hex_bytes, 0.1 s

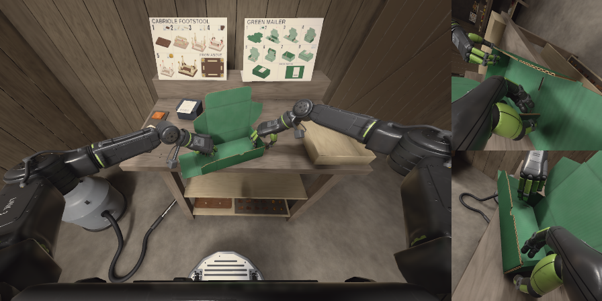R 161 492 458, -4 100 1, -98 -5 21, 39, tips 15 20 124, 24 74 125, 6 74 125, -9 40 66, -21 39 60. L -86 521 437, 1 91 42, -100 0 4, 16, tips 15 -31 125, 24 -62 125, 6 -62 125, -10 -40 67, -22 -39 60. Base. Head 0 49. Camera 1409, 0 75 66, 100 0 0

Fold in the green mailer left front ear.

7E48038057F780975B9EB8037C381680D82380080D82B80980080080080080080D800800800800800800D41800800800800800800800800800800800800800800800800800800800800
